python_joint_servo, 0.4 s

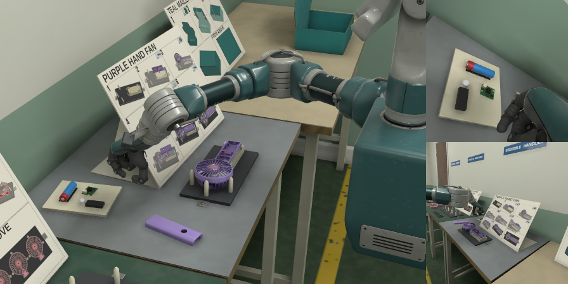R joints 86 33 -89 98 -130 84 -103, 614 -65 66, -2 -5 -100, 98 -19 -1, 9, tips 17 30 107, 17 65 108, 6 43 74, -10 40 66, -22 39 59. Torso joints 588. Base. Camera -3 941 783, 34 -82 -47, -92 -39 1
arm.servo_j([1.500, 0.568, -1.549, 1.706, -2.264, 1.460, -1.792])
arm.gripper.move(0.009)
arm.move_thumb(0.017, 0.030, 0.107)
arm.move_index(0.017, 0.065, 0.108)
arm.move_middle(0.006, 0.043, 0.074)
arm.move_ring(-0.010, 0.040, 0.066)
arm.move_little(-0.022, 0.039, 0.059)
torso.move(0.588)
base.move(0.000, 0.000, 0.000)

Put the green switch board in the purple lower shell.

arm.servo_j([1.490, 0.466, -1.542, 1.312, -2.173, 1.152, -2.233])
arm.gripper.move(0.005)
arm.move_thumb(0.017, 0.031, 0.107)
arm.move_index(0.018, 0.062, 0.108)
arm.move_middle(0.006, 0.044, 0.075)
arm.move_ring(-0.010, 0.041, 0.066)
arm.move_little(-0.021, 0.039, 0.059)
